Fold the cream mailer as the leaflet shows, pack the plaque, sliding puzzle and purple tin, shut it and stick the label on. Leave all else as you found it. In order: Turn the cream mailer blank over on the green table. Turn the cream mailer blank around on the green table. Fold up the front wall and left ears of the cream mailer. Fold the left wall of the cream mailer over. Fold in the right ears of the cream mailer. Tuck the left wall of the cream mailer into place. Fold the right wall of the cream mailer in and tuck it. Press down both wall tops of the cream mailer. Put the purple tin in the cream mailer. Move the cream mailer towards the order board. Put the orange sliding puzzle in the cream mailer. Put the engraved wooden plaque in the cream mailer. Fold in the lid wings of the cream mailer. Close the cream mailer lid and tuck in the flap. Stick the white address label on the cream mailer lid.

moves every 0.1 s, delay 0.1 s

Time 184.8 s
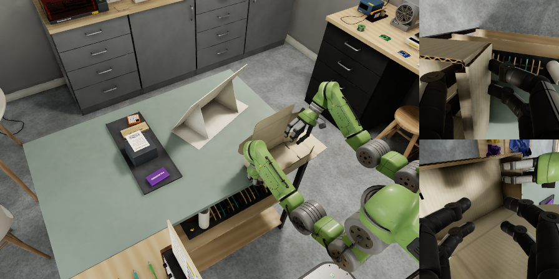C548 R595763493448576462430436468038t518471647i518524647m482523647r482472647e666744455 L559797460521597514420525446003t518504642i518485644m482485644r482504642e589752388

Rt500506500i500494500m500494500r500506500 Lt500488494m500530481r500476487
Rt500506500i500494500m500494500r500506500
Rt500506500i500494500m500494500r500506500
R500499498t500506500i500494500m500494500r500506500
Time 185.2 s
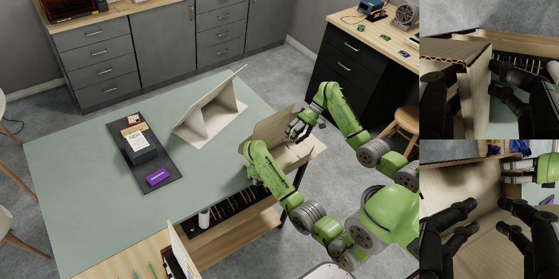C548 R595763493448576462430436468023t518479647i518518647m482516647r482479647e666744455 L559797460521597514420525446003t518505643i518486644m482485644r482504642e589752388

R490502495502499500500t500506500i500494500m500494500r500506500
R477505491504497499500t500506500i500494500m500494500r500506500
R469507488506496498500t500506500i500494500m500494500r500506500
R467507487507496498500t500506500i500494500m500494500r500506500
